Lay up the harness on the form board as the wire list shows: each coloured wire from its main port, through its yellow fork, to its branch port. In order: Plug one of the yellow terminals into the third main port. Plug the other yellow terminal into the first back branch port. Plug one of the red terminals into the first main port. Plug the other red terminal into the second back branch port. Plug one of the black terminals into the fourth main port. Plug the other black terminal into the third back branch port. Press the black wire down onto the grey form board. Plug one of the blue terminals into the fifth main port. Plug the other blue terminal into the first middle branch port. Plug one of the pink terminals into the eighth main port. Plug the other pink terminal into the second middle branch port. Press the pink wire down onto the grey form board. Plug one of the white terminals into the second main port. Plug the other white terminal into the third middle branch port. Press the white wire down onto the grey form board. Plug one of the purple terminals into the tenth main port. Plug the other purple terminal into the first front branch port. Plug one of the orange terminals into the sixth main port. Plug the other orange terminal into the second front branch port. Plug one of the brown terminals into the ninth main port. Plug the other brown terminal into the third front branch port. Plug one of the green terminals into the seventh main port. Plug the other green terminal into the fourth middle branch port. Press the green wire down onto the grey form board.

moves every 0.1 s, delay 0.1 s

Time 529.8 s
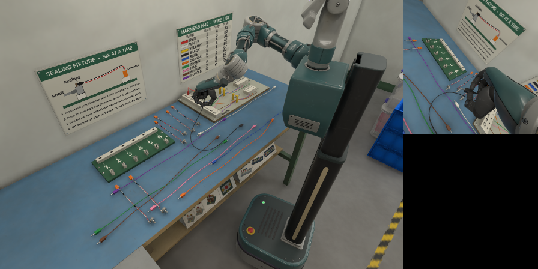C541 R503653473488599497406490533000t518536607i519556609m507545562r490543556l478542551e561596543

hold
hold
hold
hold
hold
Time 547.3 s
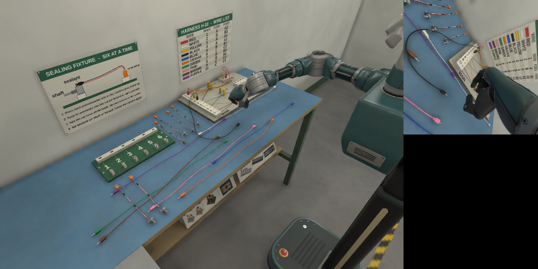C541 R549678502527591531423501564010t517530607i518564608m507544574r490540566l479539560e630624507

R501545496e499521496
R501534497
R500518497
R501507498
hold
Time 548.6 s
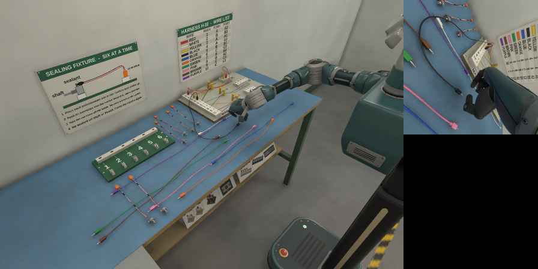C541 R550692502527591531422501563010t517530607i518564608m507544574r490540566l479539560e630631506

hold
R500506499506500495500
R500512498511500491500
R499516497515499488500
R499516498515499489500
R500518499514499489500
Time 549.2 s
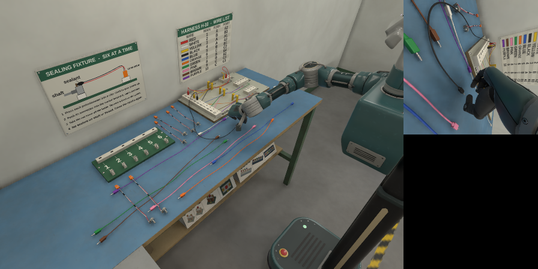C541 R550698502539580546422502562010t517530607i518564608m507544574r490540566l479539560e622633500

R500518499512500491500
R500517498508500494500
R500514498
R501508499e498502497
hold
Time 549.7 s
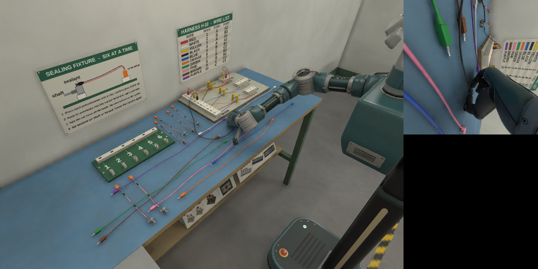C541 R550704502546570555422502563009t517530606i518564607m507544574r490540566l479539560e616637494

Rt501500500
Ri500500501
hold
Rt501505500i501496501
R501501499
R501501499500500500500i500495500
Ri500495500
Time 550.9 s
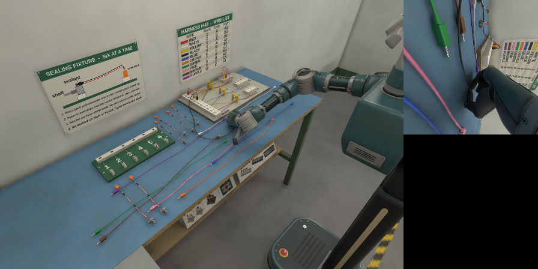C541 R550704503545570555422501563000t518536606i519558609m507544574r490540566l479539560e616636494

Rt501511493i502488492m500500497r500500497l500500498
Rt502518487i504481486l501500497
Rt503520486i505480485m500500497r500500497
Rt503521486i505479485m500500497r500500497l501501497
R501500498m500500497r500500497
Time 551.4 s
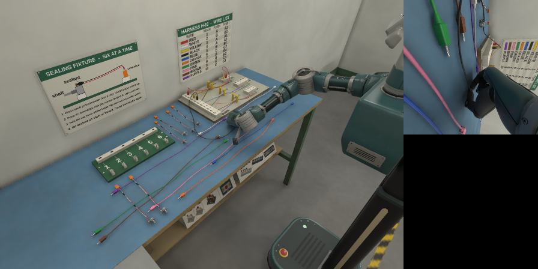C541 R550704503545570555422501563000t518537606i518558608m507544571r490540563l479539557e616637494

R501490498i505478485m500500497r500500497l500500498
R500477499m500500497r500500497l500500498
R499463500499500501500t502519487i504480486m500500497l500500498
R500456500498502503500t502515490i504483489m500500497r500501497l500501498e504476510
R500446500495504506500t501511493i502487492m500500497l500501498e508473513
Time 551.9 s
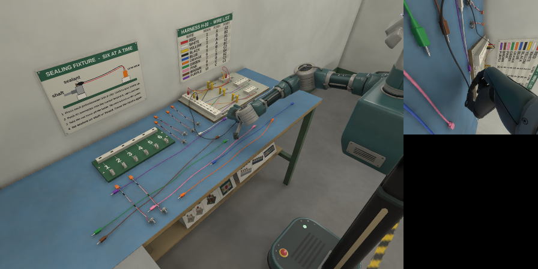C541 R550692503545572554422501563000t518537606i519557608m507544566r491540558l479540553e618630498

R499437499492506509500t501509494i502489493m500500497r499501498l500501498e509470513
R499432499490507511500t501510494r499501498e511469513
R500430499490508511500t501513493i500487491m500501498l500501499
R500430500490508511500t502515491i502485489r500502499
R499430500489508511500t503518489i504483488m500501500
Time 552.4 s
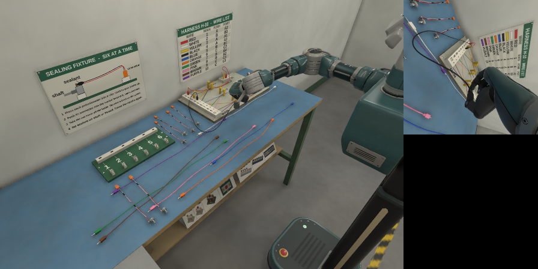C541 R549659502535586537431498572000t518536606i518557608m507545562r490542556l478542551e623615504

R501432499488509513500t502515491i503485490e512464506
R503432499486510515500t502511494i502489493m500500499e516456506
R506434499485511517500t501509495i501490494e520457506
R508439499483512519500i501490494m499500500e522470507
R509445498482513519500m500500501e524475507
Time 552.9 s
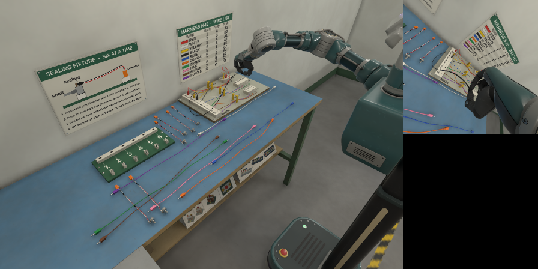C541 R550626501513599509445499584000t518536606i518556608m507545562r490543556l478542551e632597507

R509450498482513519500e524482507
R510454498483513519500e523490508
R510458498483512520500e520497508
R511458498483512520500
R511459498482512519500
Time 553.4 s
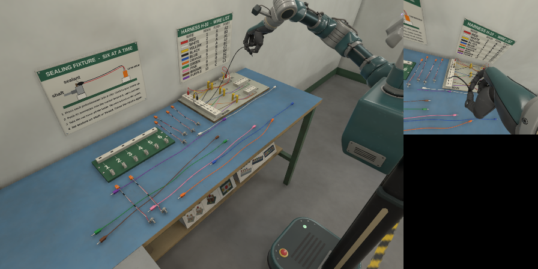C541 R554603500477595481464510593000t518536606i520556608m507545563r490543556l478542551e644592511

R510460497483512519500
R509465497485511517500
R506478497490507511500
R502491498
hold
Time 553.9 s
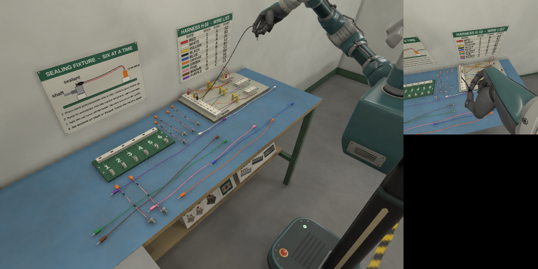C541 R557589499452581468474522594000t518536606i520556608m507545563r490543556l478542551e649592513

hold
hold
hold
hold
R500500498
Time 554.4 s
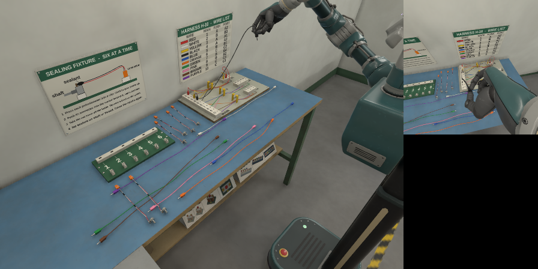C541 R556589499452582468474522594000t518536606i520557608m507545563r490543556l478542551e649592513

hold
hold
hold
B503499500
Rt502510495 B510495500
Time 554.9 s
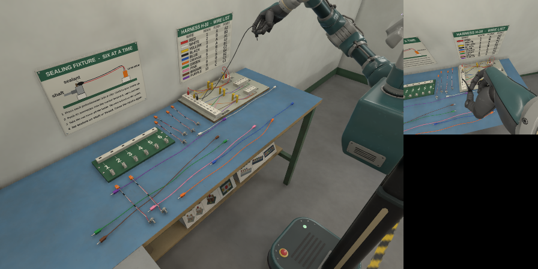C541 R556589499452582468474522594000t518536606i520557608m507545563r490543556l478542551e649592513

R500500499 B519490500
B528485501
B536482501
B543478501
B549476500
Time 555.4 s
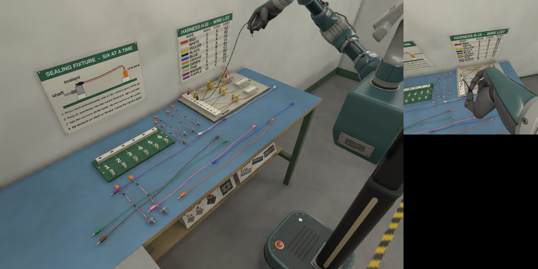C541 R552589515452582468474522594000t518536606i520557608m507545563r490543556l478542551e644593529

B552474501
B554473501
B553472501
B552473500
B548475500
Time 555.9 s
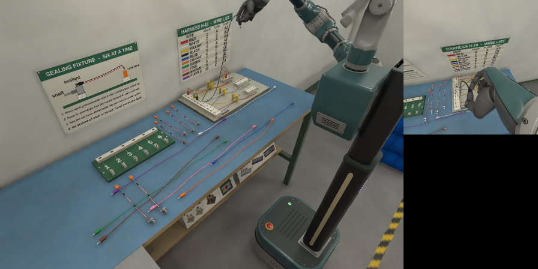C541 R543589543452582468474522594000t518536606i520557608m507545563r490543556l478542551e636592557

B544478501
B538481501
B531485501
B522489500
B513493500
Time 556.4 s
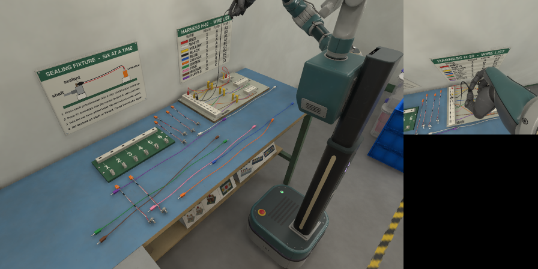C541 R537589563452582467473522594000t518536606i520557608m507545563r490543556l478542551e630592577

hold
hold
hold
hold
hold
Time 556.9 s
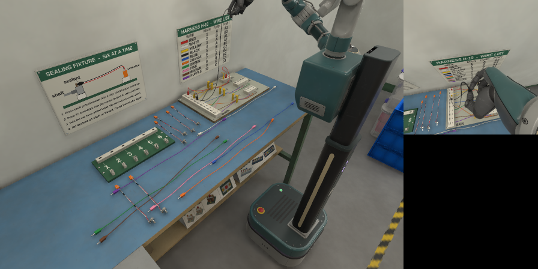C541 R537589563452582468473522594000t518536606i520557608m507545563r490543556l478542551e630592578

hold
hold
hold
Rt503510495i501490493
hold
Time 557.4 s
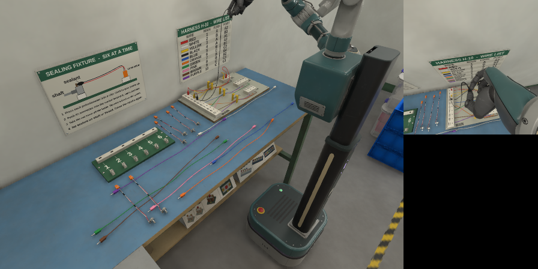C541 R537589564452582468473522594000t518536606i520557608m507545563r490543556l478542551e630592578

hold
hold
hold
hold
R508497509
R517494522
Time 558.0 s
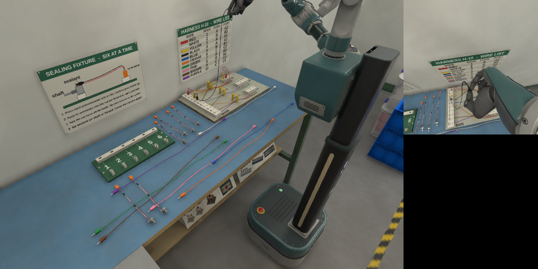C541 R537589564452582468473522594000t519536606i520556608m507545563r490543556l478542551e630592578

R528491536
R533490543
R532493549
R528498552
R518506554e522508504
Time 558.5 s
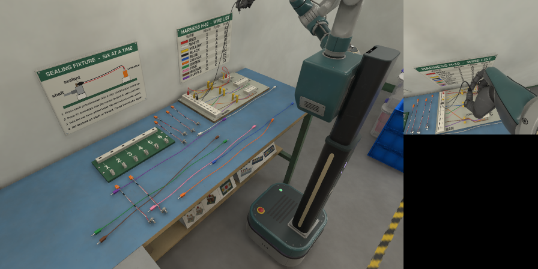C541 R552585584452582467473522594000t520536606i520556607m507545563r490543556l478542551e644596582

R510515555
R500524554t501511495i501490494
R493529551t501513493i501488492
R488531549t501515492i502486491
R487531547t502517490i503484489
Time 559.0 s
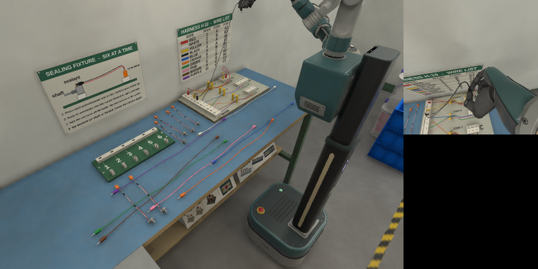C541 R554596612453581466473523593000t519537606i521556607m507545563r490543556l478542551e646602583

R489528540t503519488i502482486
R492522531t503521486i504480485
R495512516
R498503505
Rt502518490i504484489
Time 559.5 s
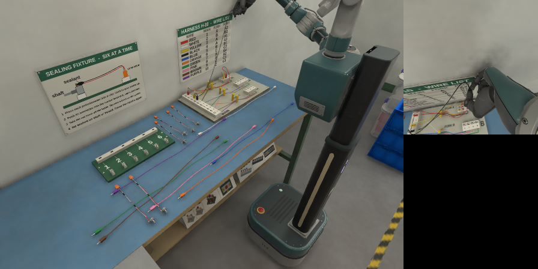C541 R551607628452581466473523594000t520537606i519556607m507545563r490543556l478542551e641605583

Rt501514492i503487491m500500499
Rt501509495i502491494r500501499l500500499
Rt501510495i502490494
Rt501513493i503488492
R494500492t501516491i503485490m500500501r500500501l500500501
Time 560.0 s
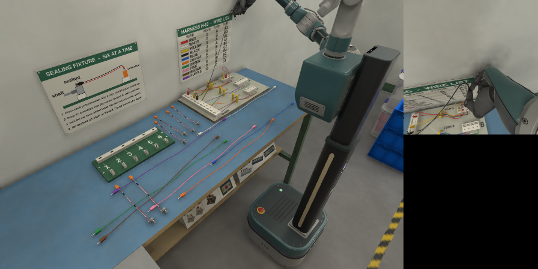C541 R551606629452581467473522594000t520537606i519556607m507545562r490544555l478542550e641605583

R487501486t502518489i504484488
R481503479i504483488
R478503477t501514492i503487491r499500499l501500500e492500498
R479504478
R481504480t500510495i502490494m500500499
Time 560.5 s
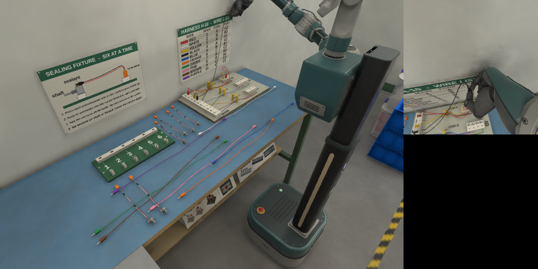C541 R543607622452581468474522594000t519537606i519556607m507545563r490544556l478542551e638605582

R486504486t501512493i503488492
Rt501515491i503486491
Rt501517489i503484489m500500501
Rt501520488i504483488r500500501
Rt502522486i505481486
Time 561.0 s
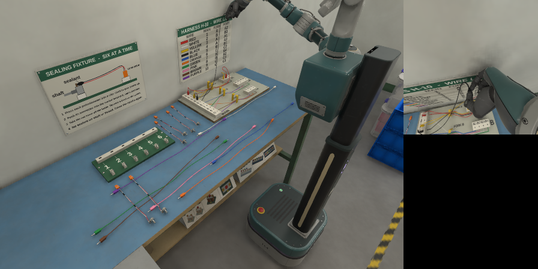C541 R540608618452582468474521594000t519536606i519556608m507545562r489544555l478542551e636605582

hold
Ri505481485
hold
R498494495
R497480489
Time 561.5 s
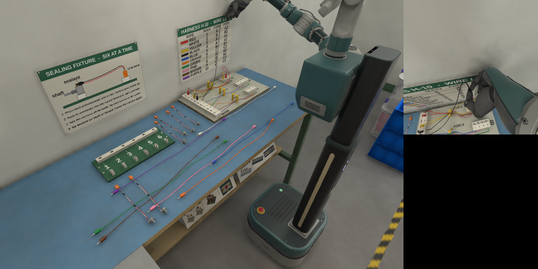C541 R539608617451582468474521594000t520537606i519556608m507545563r490543556l478542551e635605582

R498466483
R501456479t501517489i504484488m500500499r500500499
R502455478t500513492i503487492m500501498r500501498l500501499
R500455479t499509494i502491494
R500458483m499500500
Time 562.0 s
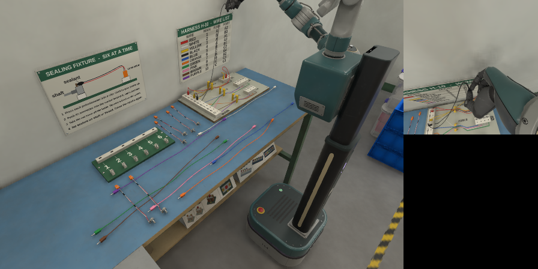C541 R538590610452581467473522594000t519536606i519556608m507546561r490544555l478542550e630594579

R501460488m500499501r500499500l500499501e491473488
R503469494
R504478499
R504487502
R504489504
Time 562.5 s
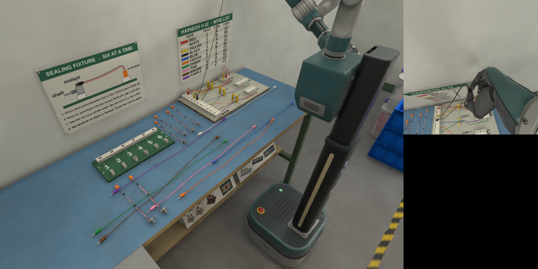C541 R539575606452581467473522594000t518536606i519556608m507545562r490543555l477542551e627584574

R503492502
hold
R500499498
hold
hold
hold
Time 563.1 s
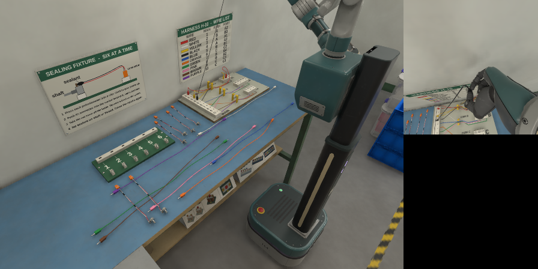C541 R540572608452581467473522594000t518536606i519557608m507545562r490543555l477542551e627582574

hold
R500499497
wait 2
R500501498
R500513502
R500527507
R499539512
R499543513
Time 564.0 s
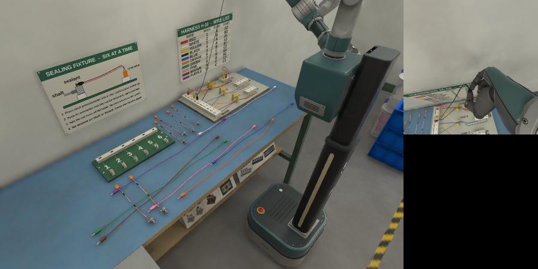C541 R540579610452581467473522594000t518536606i519557608m507545562r490543555l477542551e629589577

R499544512e513528511
R499543511e513526509
R500540511
R500536510
R499522505
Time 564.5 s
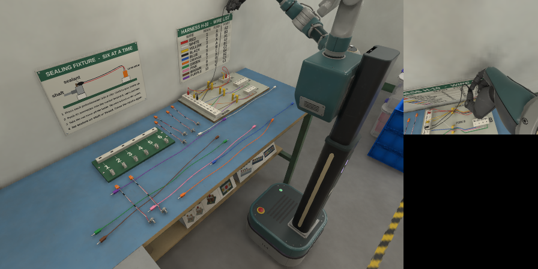C541 R540601617452581467473522594000t518536606i519557608m507545562r490543555l477542551e635602581

hold
hold
hold
hold
hold
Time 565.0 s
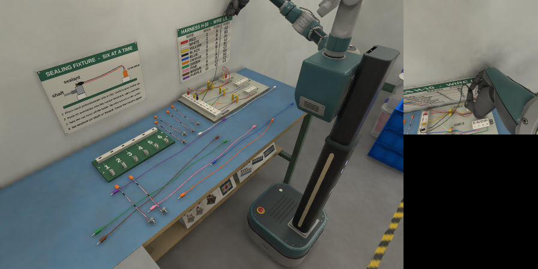C541 R539605618452581467473522594000t518536606i519557608m507545562r490543555l477542551e635603582

hold
R499499497
R491497489
R481495480
R474494473
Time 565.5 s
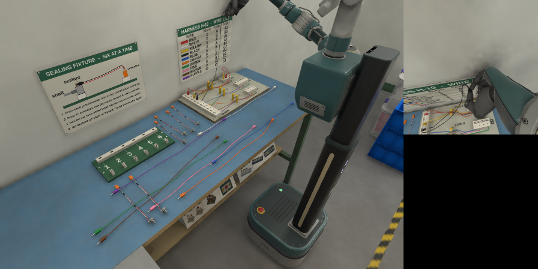C541 R536604615452581467473522594000t518536606i519557608m507545562r490543555l477542551e632602581

R472494471
R474494473
R477494476e483494492
R486496484e490495495
hold
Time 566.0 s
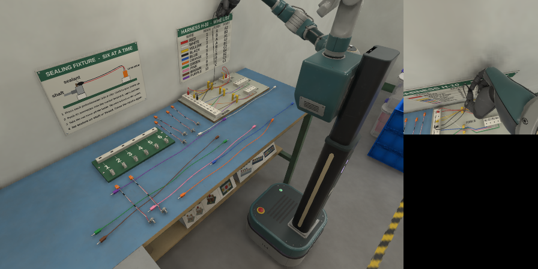C541 R524602603452582467473522594000t518536606i519557608m507545562r490543555l477542551e623599578

hold
hold
hold
hold
hold
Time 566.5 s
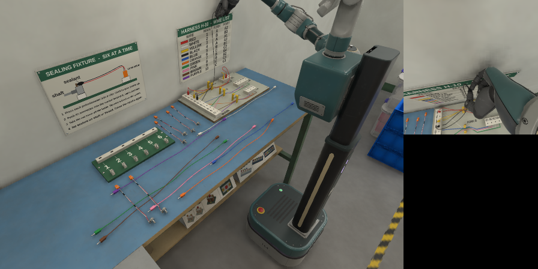C541 R524602603452582467473522594000t518536606i519557608m507545562r490543555l477542551e623599578

hold
hold
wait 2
R507508506
R516518513
R523526521
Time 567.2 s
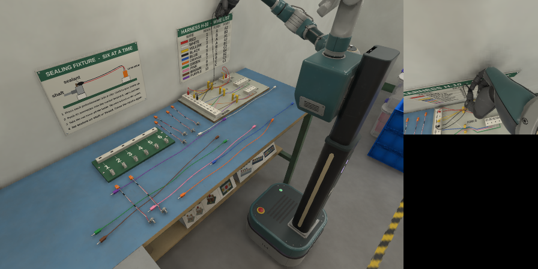C541 R525604605452582467473522594000t518536606i519557608m507545562r490543555l477542551e626602579

R525528522
R526531524500500500500
R524534525t501513493i503488492r500500501l501500500
R524533524500502501500t500512494i502490493e529519506
R524537524501503502500t501514493i503488492
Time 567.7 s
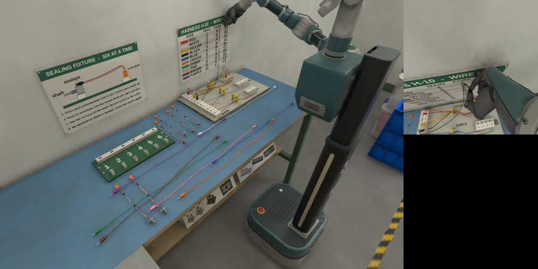C541 R538618616452581468473521594000t518535606i518556608m507545562r490543556l478542551e640612583

R525542524502505503500t501516491i503486490
R526547523503507503500t502519489i504484488
R526551522504509504500t502521487i504482486
R525553521505509505500t502517490i503485489r500500499
R525554521505510505500t501512494i502489493m500501499r500501499l500501499e533523495
